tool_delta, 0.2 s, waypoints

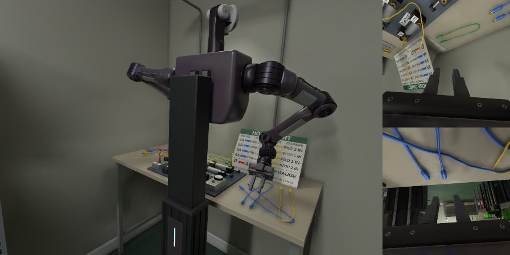R 306 409 822, -45 65 -62, 81 -1 -59, 28. L 63 210 1373, 70 71 8, -10 -1 99, 24. Base. Camera 1339, 1 16 99, 100 -4 0

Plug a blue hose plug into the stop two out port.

R520500532498493499500 L500501501 B500499500
